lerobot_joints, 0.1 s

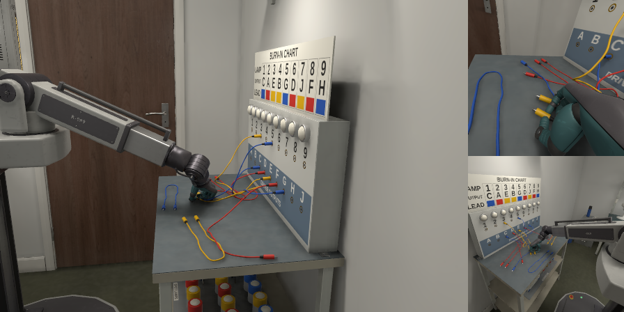R joints 18 67 115 46 -73 -67, 589 -22 -6, -28 32 -90, 76 65 0, 0, tips 20 37 103, 19 58 103, 7 33 78, -9 29 71, -17 31 62. Torso joints 700. Base. Camera 398 -1246 469, 26 94 -23, 97 -26 2
{"j1.pos": 18.1, "j2.pos": 67.1, "j3.pos": 115.3, "j4.pos": 46.5, "j5.pos": -72.6, "j6.pos": -67.0, "grip.pos": 0, "thumb_x.pos": 19.8, "thumb_y.pos": 37.0, "thumb_z.pos": 102.5, "index_x.pos": 19.1, "index_y.pos": 58.0, "index_z.pos": 102.6, "middle_x.pos": 6.8, "middle_y.pos": 32.9, "middle_z.pos": 78.4, "ring_x.pos": -8.6, "ring_y.pos": 29.4, "ring_z.pos": 71.0, "little_x.pos": -17.1, "little_y.pos": 31.0, "little_z.pos": 61.8, "t1.pos": 699.9, "forward.pos": 0.0, "left.pos": 0.0, "turn_left.pos": 0.0}

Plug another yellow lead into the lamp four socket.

{"j1.pos": 18.0, "j2.pos": 66.7, "j3.pos": 117.1, "j4.pos": 46.6, "j5.pos": -72.3, "j6.pos": -67.1, "grip.pos": 0, "thumb_x.pos": 18.7, "thumb_y.pos": 44.8, "thumb_z.pos": 99.6, "index_x.pos": 20.1, "index_y.pos": 51.5, "index_z.pos": 99.7, "middle_x.pos": 6.8, "middle_y.pos": 31.8, "middle_z.pos": 74.4, "ring_x.pos": -8.6, "ring_y.pos": 28.4, "ring_z.pos": 67.0, "little_x.pos": -16.1, "little_y.pos": 30.9, "little_z.pos": 59.0, "t1.pos": 699.4, "forward.pos": -0.1, "left.pos": -0.2, "turn_left.pos": 0.0}
